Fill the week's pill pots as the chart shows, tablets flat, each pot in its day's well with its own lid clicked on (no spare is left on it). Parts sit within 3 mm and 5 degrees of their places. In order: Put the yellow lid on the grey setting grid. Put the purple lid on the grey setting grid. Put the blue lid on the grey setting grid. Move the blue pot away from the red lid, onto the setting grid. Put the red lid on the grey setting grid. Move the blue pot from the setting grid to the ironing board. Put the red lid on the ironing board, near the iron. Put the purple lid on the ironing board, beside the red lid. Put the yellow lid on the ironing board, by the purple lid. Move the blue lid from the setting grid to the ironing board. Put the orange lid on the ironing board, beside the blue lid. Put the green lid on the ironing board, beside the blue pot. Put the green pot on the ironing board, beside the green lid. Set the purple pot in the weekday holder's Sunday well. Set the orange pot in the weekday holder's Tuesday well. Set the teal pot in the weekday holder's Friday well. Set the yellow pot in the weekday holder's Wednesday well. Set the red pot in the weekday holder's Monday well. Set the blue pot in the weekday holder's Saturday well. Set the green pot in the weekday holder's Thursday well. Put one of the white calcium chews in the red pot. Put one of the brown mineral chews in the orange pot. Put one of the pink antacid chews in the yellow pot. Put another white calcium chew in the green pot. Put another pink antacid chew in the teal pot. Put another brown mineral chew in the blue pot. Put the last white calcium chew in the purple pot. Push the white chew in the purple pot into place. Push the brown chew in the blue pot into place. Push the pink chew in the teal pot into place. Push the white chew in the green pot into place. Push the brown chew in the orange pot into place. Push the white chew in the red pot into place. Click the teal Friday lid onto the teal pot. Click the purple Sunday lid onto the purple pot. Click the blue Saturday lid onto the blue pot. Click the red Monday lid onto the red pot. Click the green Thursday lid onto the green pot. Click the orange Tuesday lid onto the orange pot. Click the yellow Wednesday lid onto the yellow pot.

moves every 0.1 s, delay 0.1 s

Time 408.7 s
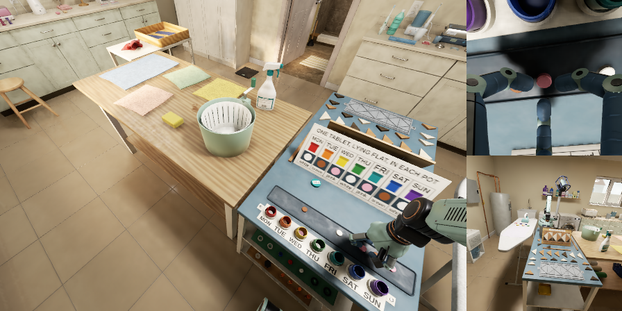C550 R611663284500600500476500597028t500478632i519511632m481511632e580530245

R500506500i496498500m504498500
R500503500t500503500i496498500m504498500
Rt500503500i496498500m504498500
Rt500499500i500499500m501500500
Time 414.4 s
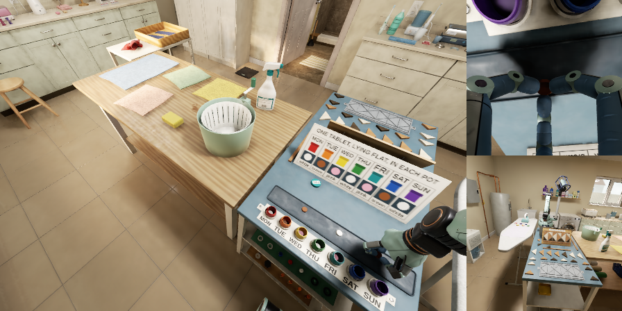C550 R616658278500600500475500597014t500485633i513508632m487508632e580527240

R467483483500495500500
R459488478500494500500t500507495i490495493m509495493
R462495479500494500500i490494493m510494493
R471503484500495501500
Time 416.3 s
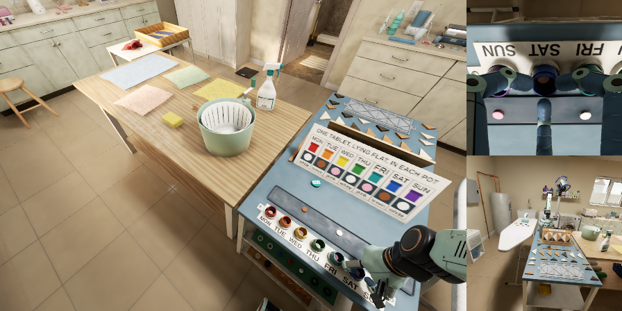C550 R596657267500600500465500594028t500478633i519511632m481511632e570519232

R499490526
R498494543
R498501553
R498508553
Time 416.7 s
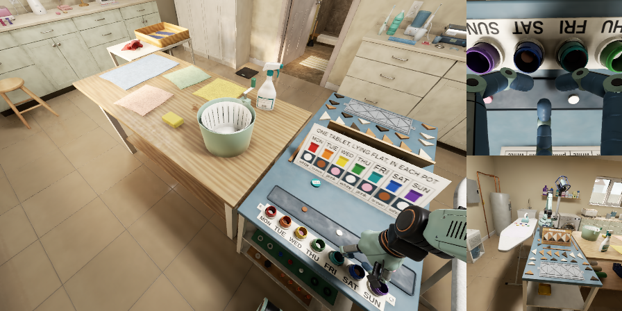C550 R596653281500600499464501593028t500478633i519511632m481511632e570522239

R498512540
R498513524
R499509511
hold
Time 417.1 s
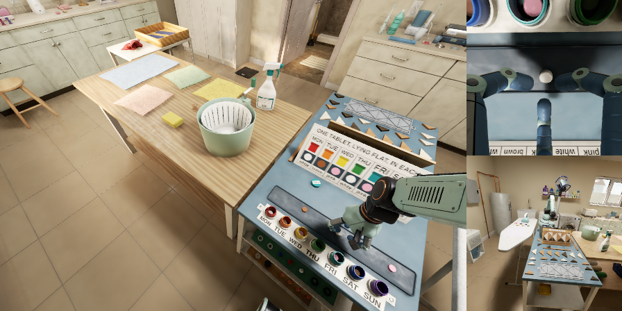C550 R595658297500600499465501593028t500478633i519511632m481511632e572528248

hold
hold
hold
R501506499
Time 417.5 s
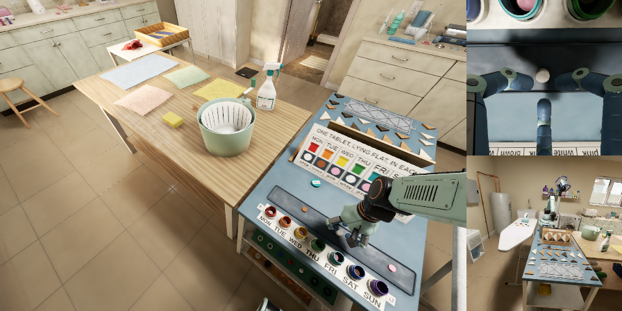C550 R595658297500600500465500594028t500478633i519511632m481511632e572528248

R502512499
R501513499
R500512499t500506500i496498500m504498500
R500509500
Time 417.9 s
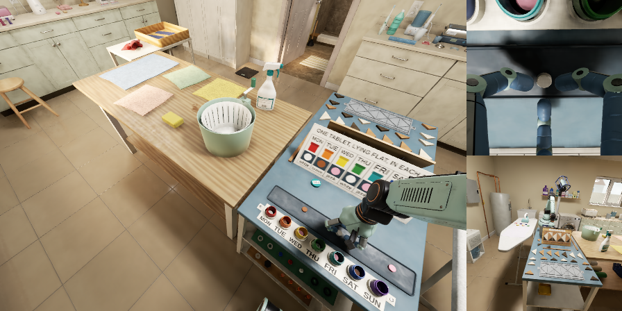C550 R596663296500600500465500594028t500478633i519511632m481511632e573531250

R500506500t500505500i496498500m504498500
R500503500t500504500i496497500m504497500
Rt500503500i496497500m504497500
Rt500499499i499499499m501499499
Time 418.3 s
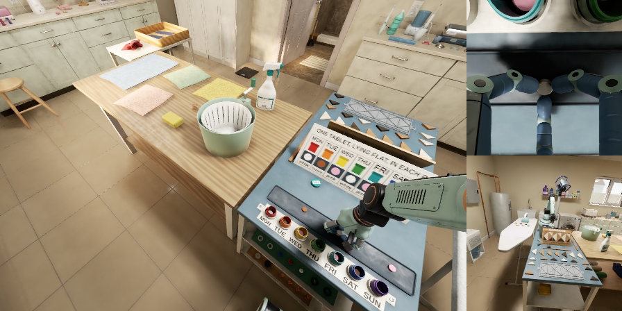C550 R596665296500600500465500594016t500485633i514508633m486508633e574532251

Rt500502498i496498497m504498497
hold
Rt500504498i495498497m505498497
R500499500i494497497m506497497
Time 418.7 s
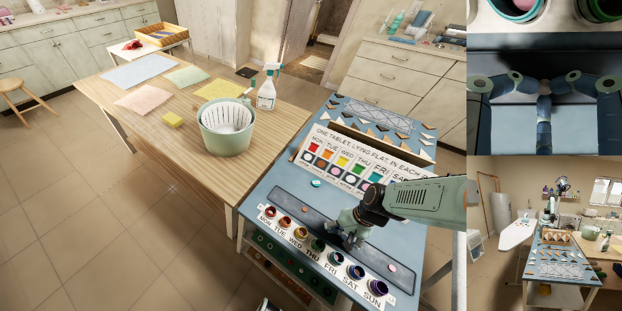C550 R596665296500600500465500594014t500485632i513508632m487507632e574532251

R500491499i494496496m506496496
R501483496t500505497i493496495m507496495
R505479485i492496495m508496495
R509478474t500506496m508495494
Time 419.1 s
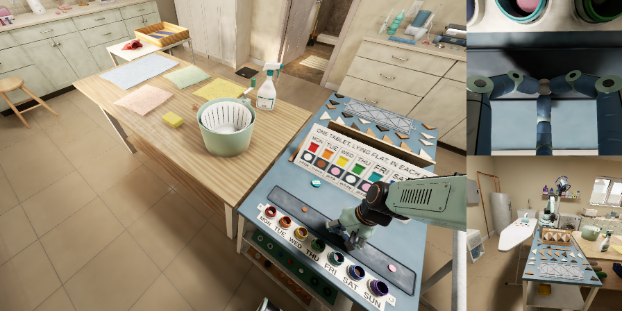C550 R596660295500600500465500594014t500485632i513507632m487507632e572528246

R513482461t500507496i491495494m509495494
R516486450i490494493m510495493
R517492446
R517497448
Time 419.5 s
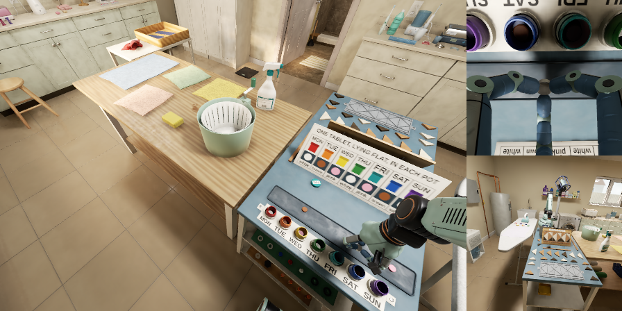C550 R602653277500600501465499593014t500485632i513508632m487507632e571520233

R515502454
R512507464
R507511480
R502512493t500506496i492496495m508496495
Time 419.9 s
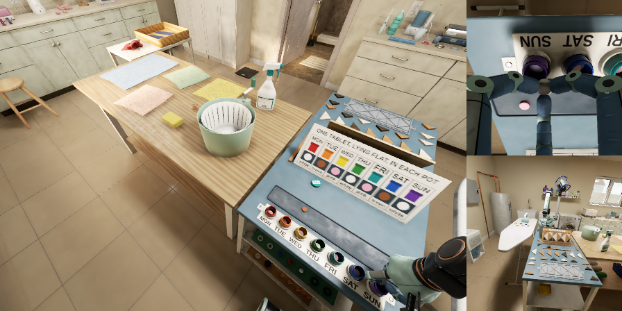C550 R608654259500600500465499594014t500485632i513507632m487507632e574519229

R500508498t500502499i497498499m503498499
Rt500499500i501500500m499501500
Rt500496500i503502500m497502500
Rt500494500i505503500m495503500
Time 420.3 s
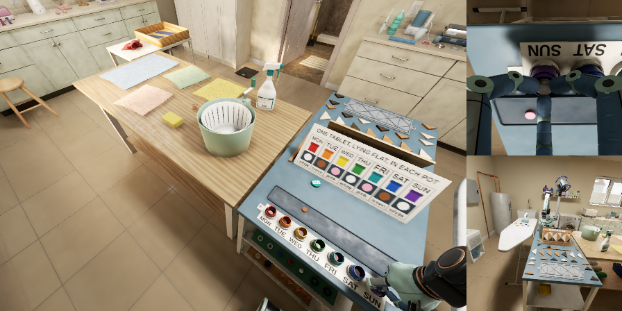C550 R608657257500600500465500593015t500485632i514507632m487508632e575520230

Rt500494500i505503500m494503500
Rt500496500m496502500
hold
hold
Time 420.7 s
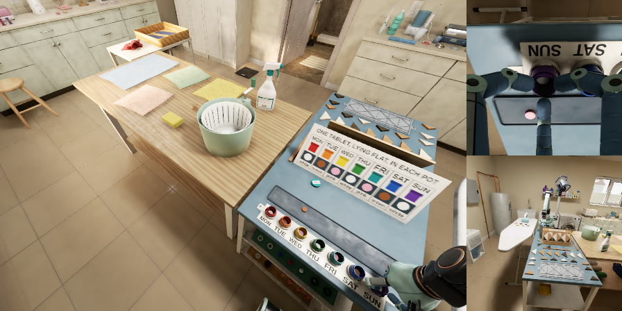C550 R608657257500600500464500593027t500478632i519510632m481511632e575520230

hold
hold
R501492500
R501484501500501500500t500494500i505503500m495503500
R502484505500507500500t500489504i516509510m485509510
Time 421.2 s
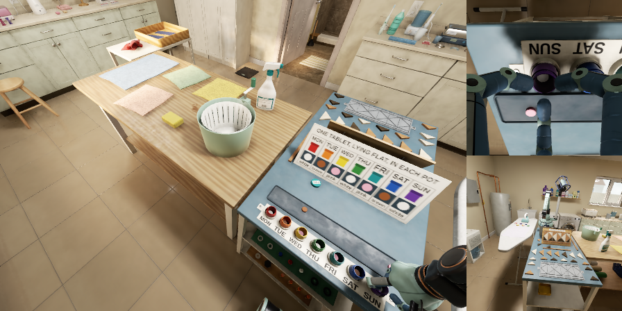C550 R608654258500600500465500594031t500476632i520511632m480512632e573518228

R503488510500515500500t500481512i523514514m477514514
R504494518500525500500t500474513i519512510m481511510
R504499525500531500500i514508505m486508505
R503503526500527500500
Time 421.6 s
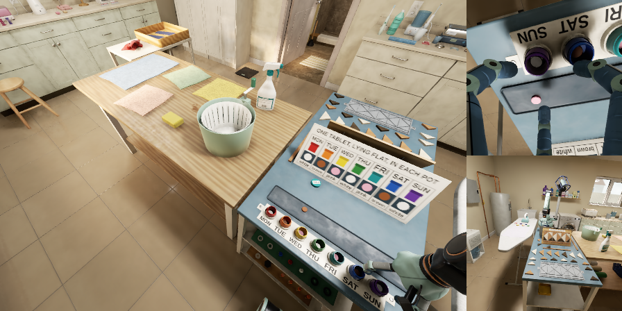C550 R610650265500600500499500600085t500449647i543525646m457525646e572519229

R503505522500518500500i504502501
R503504513501509500500t500498500m498501500
R501501504t500499500
hold
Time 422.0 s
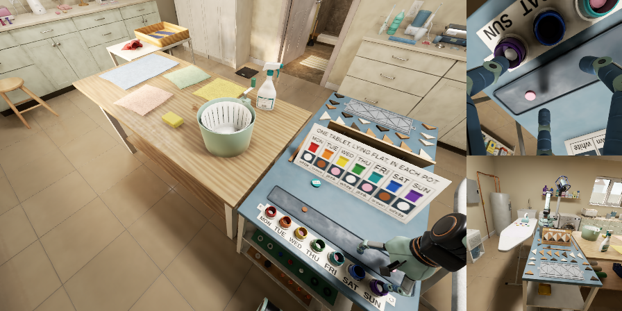C550 R611652271500600500516500599093t500445647i547527647m453527647e574521233

R500500500500500500500
hold
hold
R500508500
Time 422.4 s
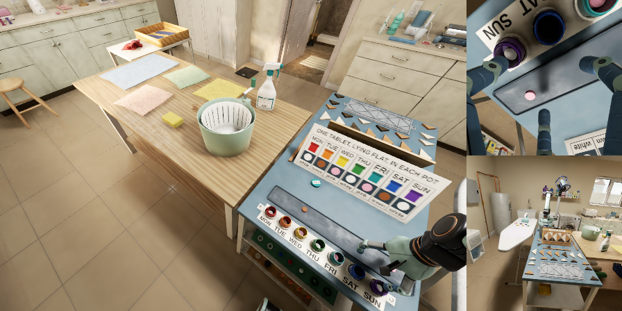C550 R611652271500600500516500599093t500445647i547527647m452528647e574521233

R499516500
R500517501
R500513500
R500509500
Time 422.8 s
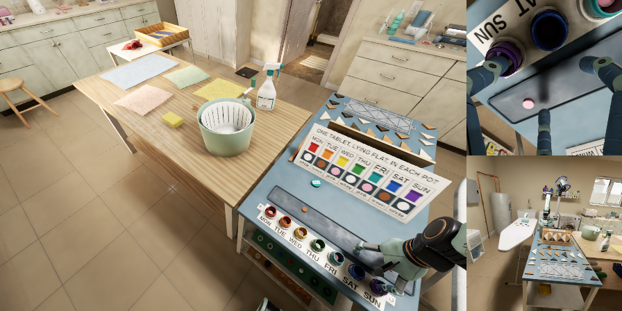C550 R611658271500600500516500599093t500445647i547527647m452528647e577524236

R500507500
hold
hold
R499502500
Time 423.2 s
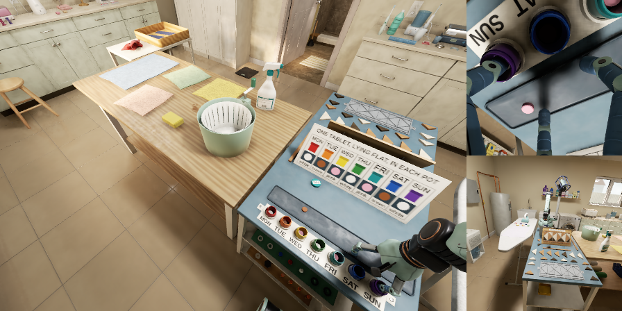C550 R611660271500600499516501599093t500445647i547527647m452528647e578525237

R498501500
R498501500
R498501501
hold
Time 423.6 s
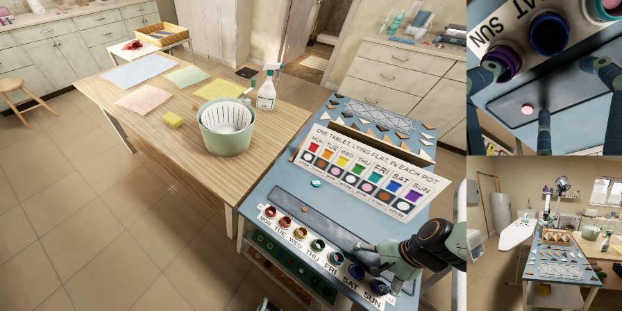C550 R610660272500600499516501599094t500445647i547527647m452528647e578525237

R499501500
hold
hold
R500491500
R500481500
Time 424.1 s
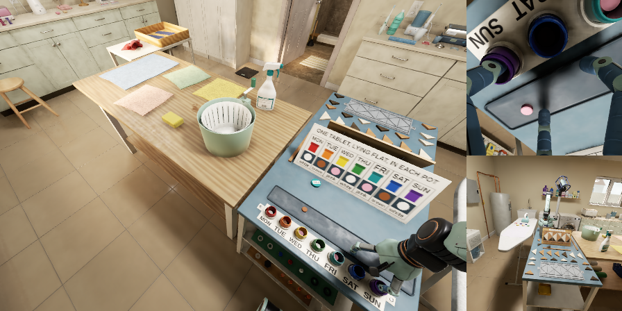C550 R610658271500600500516500599093t500445647i547527647m452528647e577524236

R498478501
R494480505
R484487514
R476494521
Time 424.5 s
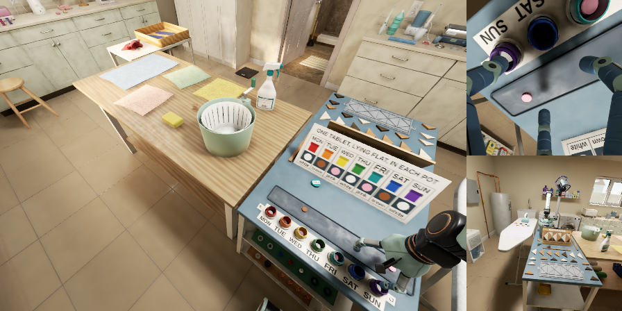C550 R606650274500600500516500599093t500445647i547527647m452528647e572520233

R476502520
R483508514
R492514507
R497518503
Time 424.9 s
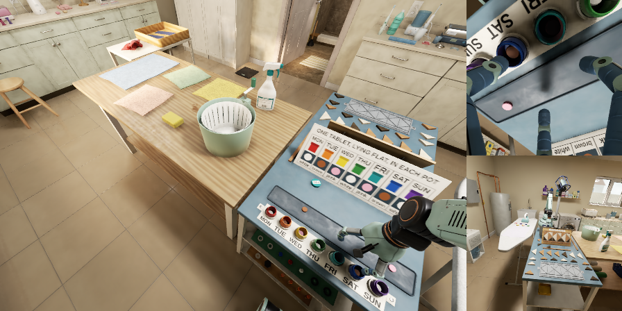C550 R599653281500600500516500599093t500445647i547527647m452528647e571522237

R500516501
R500513500
R500509499
R500506499
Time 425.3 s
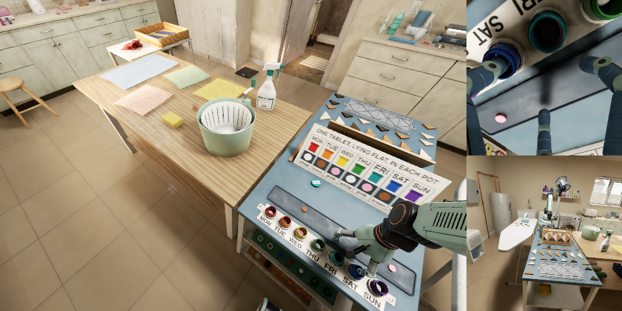C550 R599659281500600500516500599093t500445647i547527647m452528647e573524241

R500503500
hold
hold
R499501501
hold
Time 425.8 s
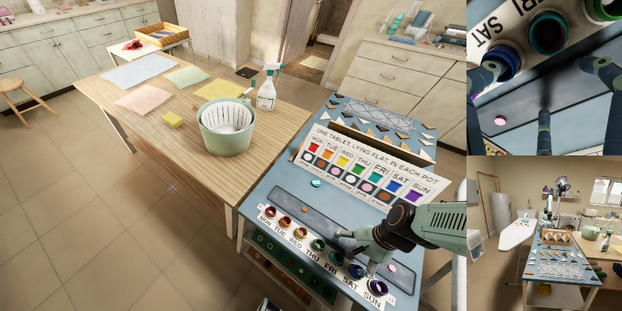C550 R599660281500600500516500599094t500445647i547527647m452528647e573525241

R499501501
hold
R499501500
hold
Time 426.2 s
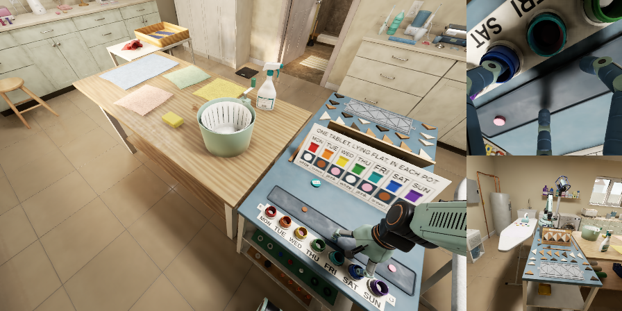C550 R598660281500600500516501599094t500445647i547527647m452528647e573525241

hold
R500491501
R500481501t500501500
R498478502
R494481505
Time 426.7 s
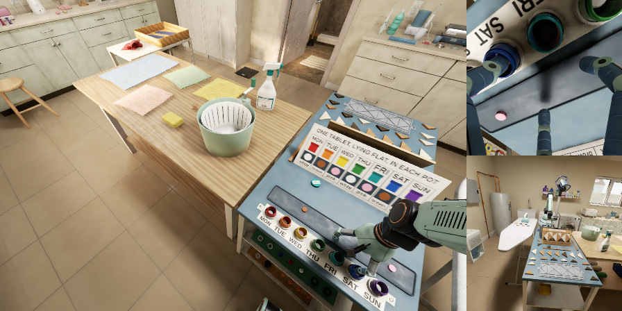C550 R598654281500600500516500599093t500445647i547527647m452528647e570522237

R483487514
R474494521
R476502520
R483509514
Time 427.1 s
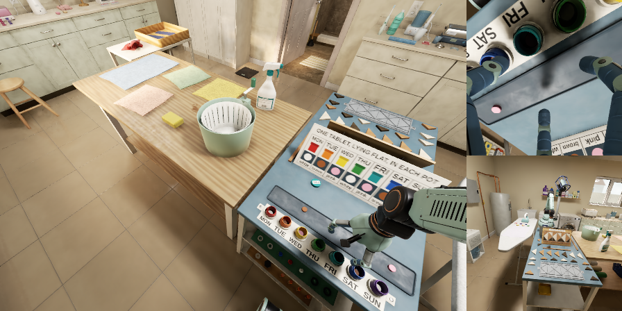C550 R590650288500600500516500599093t500445647i547527647m452528647e567521239

R492514507
R498516503
R499516500
R500513500
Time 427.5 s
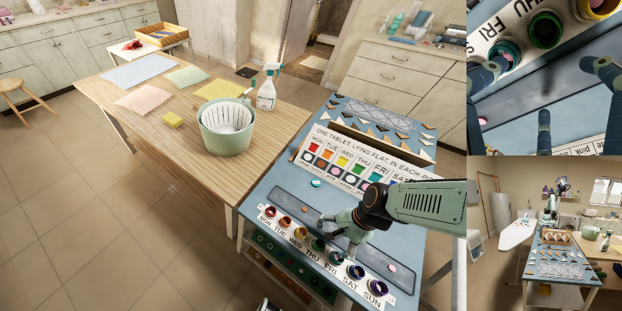C550 R587656291500600500516500599093t500445647i547527647m452528647e568524244

R500510500
R500506500
hold
Rt500499500
